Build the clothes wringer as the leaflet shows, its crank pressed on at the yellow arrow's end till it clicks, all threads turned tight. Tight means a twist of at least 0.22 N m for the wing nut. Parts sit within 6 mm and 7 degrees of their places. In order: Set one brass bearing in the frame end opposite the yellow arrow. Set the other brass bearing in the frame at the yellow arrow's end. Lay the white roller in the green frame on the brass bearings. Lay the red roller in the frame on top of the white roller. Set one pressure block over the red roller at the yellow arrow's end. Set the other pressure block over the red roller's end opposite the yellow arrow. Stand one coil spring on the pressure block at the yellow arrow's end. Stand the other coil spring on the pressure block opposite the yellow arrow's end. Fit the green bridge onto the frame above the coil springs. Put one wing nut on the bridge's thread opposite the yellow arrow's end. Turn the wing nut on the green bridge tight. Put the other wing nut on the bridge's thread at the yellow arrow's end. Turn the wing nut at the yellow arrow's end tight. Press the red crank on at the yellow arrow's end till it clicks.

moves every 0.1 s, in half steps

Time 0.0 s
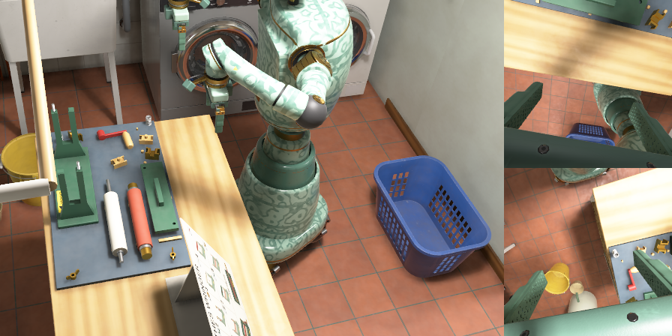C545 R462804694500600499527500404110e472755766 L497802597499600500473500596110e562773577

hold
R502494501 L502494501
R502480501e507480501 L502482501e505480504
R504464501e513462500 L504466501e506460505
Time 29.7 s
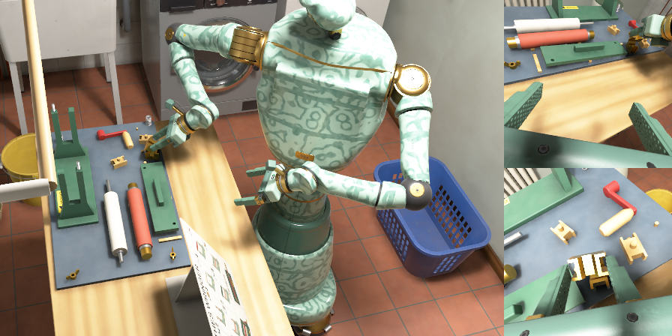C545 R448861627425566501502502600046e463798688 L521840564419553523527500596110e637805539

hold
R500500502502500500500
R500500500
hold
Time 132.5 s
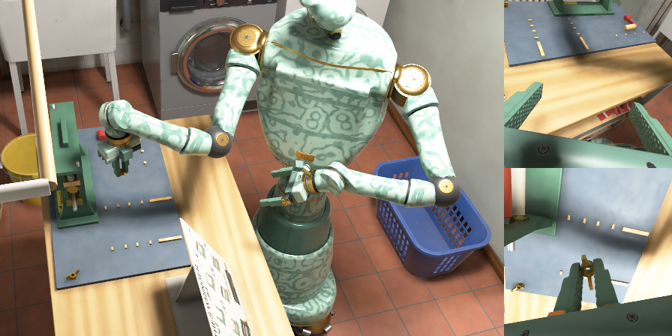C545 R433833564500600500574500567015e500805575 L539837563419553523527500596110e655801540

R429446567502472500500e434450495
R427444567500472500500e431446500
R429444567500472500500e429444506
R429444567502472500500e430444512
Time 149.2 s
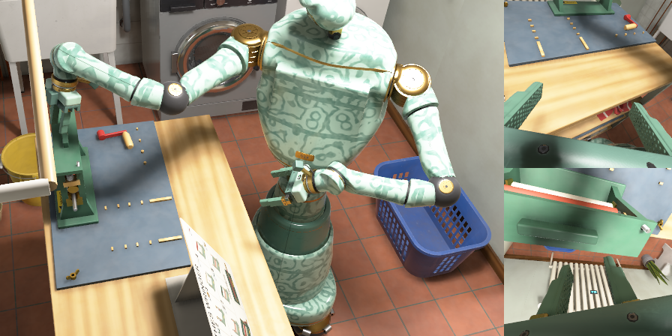C545 R389807576481595477573498432040e469774580 L539837563419553523527500596110e655801540

R518510432505428526500
R518510432507428526500
R518510432509428528500
R518510430510430531500
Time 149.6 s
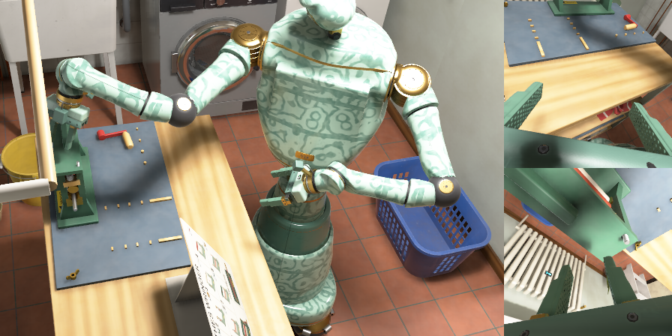C545 R393809561476593471596517477040e475782577 L539837563419553523527500596110e655801540

R518510432510430531500
R520512433510430531500
R518514434510432533500
R517516436511432535500
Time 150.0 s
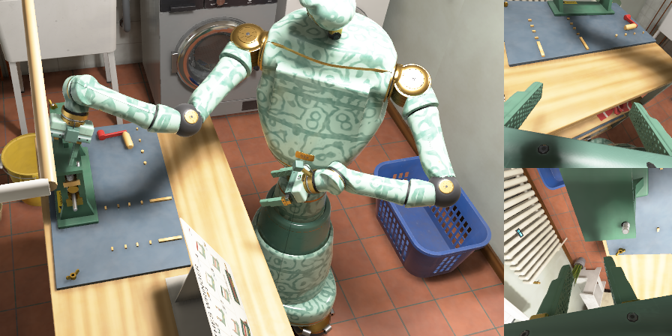C545 R397812547472589465588539527040e478790577 L539837563419553523527500596110e655801540

R517518436513432535500
R515520436515434536500
R515522438515434538500
R514524440514434540500
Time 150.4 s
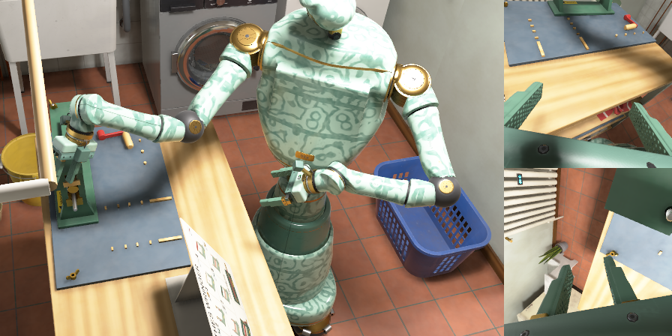C545 R399815535468586461558551563040e479798580 L539837563419553523527500596110e655801540

R512526439514436540500
R512530441516438540500
R512532443518438540500
R509536445518438542500
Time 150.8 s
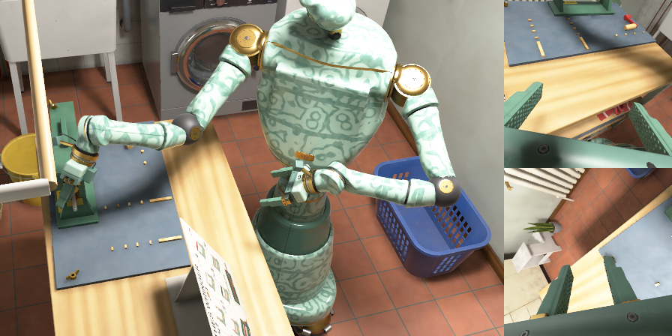C545 R403822521463581455501549587040e478805585 L539837563419553523527500596110e655801540

R509538447517438544500
R508542449519440545500
R508542451521442545500
R506544452521444545500
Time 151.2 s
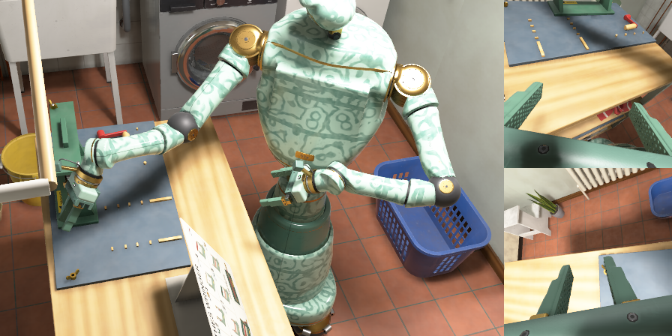C545 R404831509459576450451528583040e475807589 L539837563419553523527500596110e655801540

R503544458517448544500
R503536466515460536500
R500526478511472527500
R500512488505484515500
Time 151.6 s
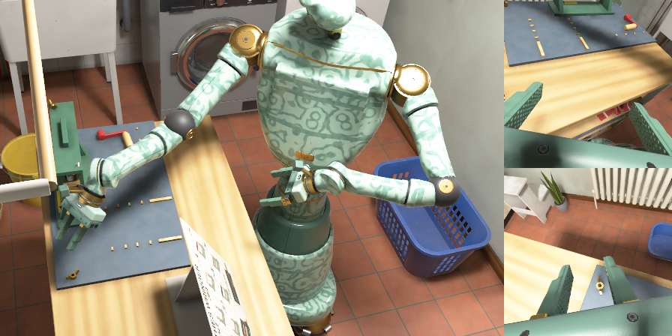C545 R405840502455572446424502565040e473806590 L539837563419553523527500596110e655801540

R498504498
hold
hold
hold
hold
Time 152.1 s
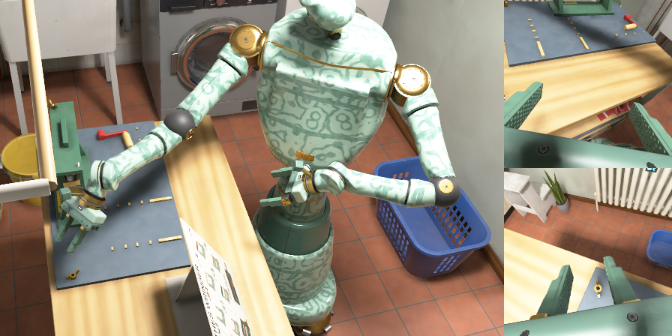C545 R405840501455571445423500563040e473806590 L539837563419553523527500596110e655801540

R500502500 L500504500
R500516500e491516504 L500516500e502518498
R500532500e483536511 L502532500e502538498
R500550502e479550512 L502546500e502552498
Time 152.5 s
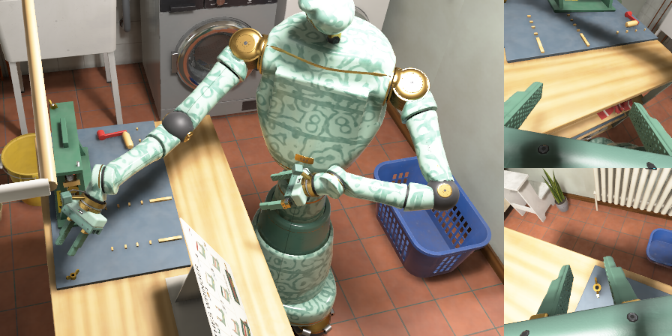C545 R405845501455571446423499563040e471809591 L539842563419553523527500596110e655805540

R500554498e482548511 L500552500e500554498
R500552500e484546509 L500550500e500554498
R502544502e484546507 L500542502e501550496
R502536502e486544507 L500536500e501546494
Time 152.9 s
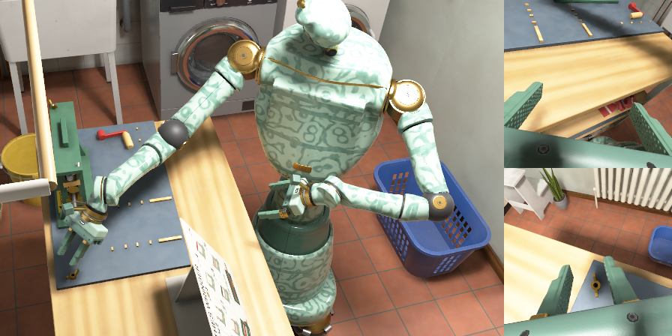C545 R405855501455571446423500563040e468819593 L539851563419553523527500596110e655816539

R502534500e484542507 L500536500e501544494
R500534500e484540507 L500536500e501546494
R500536500e482540509 L500536502e501548494
R500526502e477538512 L502530502e502546492
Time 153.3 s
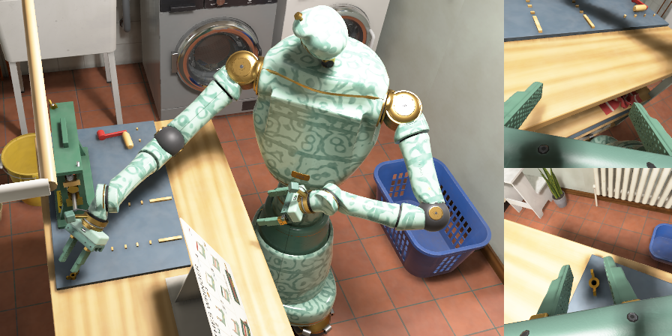C545 R405863501455571446423499563040e464828595 L539860563419553523527500596110e655825538

Re477524512 Le502532492
hold
L500498502
hold
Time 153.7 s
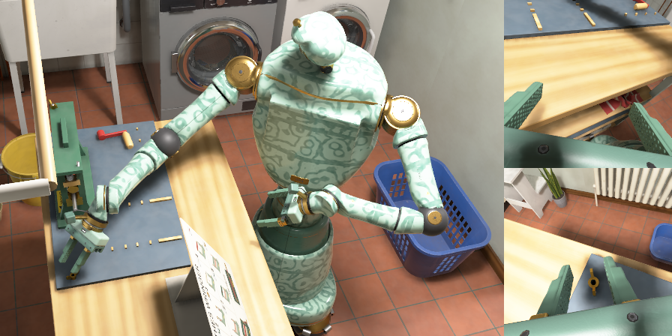C545 R405863501455571445423500563040e461831597 L539861563418553523527500596110e655829537

hold
R504522501500504498500
R505540503500508498500
R505550503500508500500
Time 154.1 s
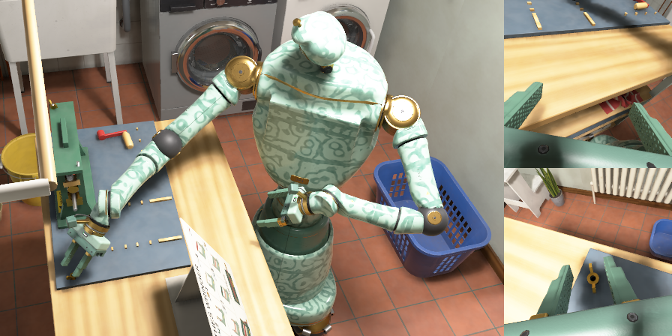C545 R406868502454571447424500565040e463832596 L539861563419553523527500596110e655829538

R502546502
R500542502
R500532502
R502516500
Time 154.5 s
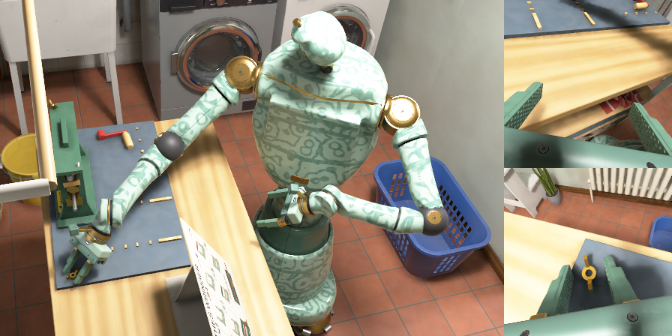C545 R406877502453571448426500567040e464833595 L539861563419553523527500596110e655829538

R502504500
hold
R500502500500500498460
hold
hold
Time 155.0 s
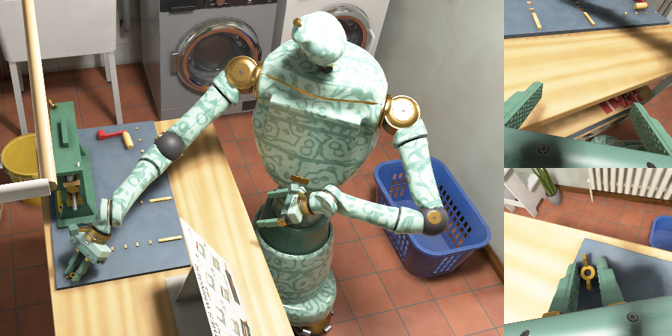C545 R405877502453571448426500567023e464833595 L539861563419553523527500596110e655829538

R502502500500500500500
hold
hold
R500478502
